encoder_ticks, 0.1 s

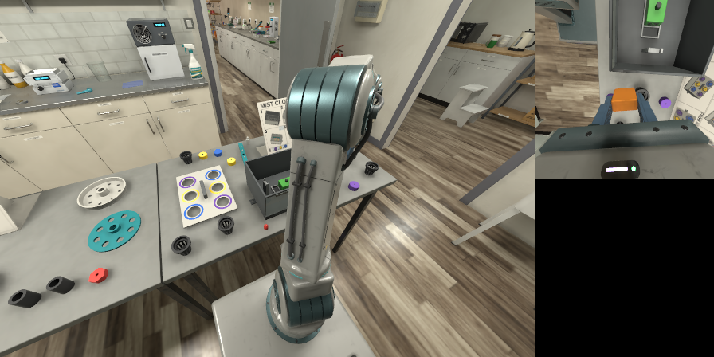R joints 15 15 -42 96 10 72 23, 360 -350 1036, 0 -1 -100, 99 15 0, 41. Torso joints 418. Base. Camera -3 115 1432, 64 -30 -71, -42 -91 0
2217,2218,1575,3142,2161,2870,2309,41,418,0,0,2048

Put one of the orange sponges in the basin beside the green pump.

2150,2182,1585,3154,2136,2892,2420,33,418,0,0,2048
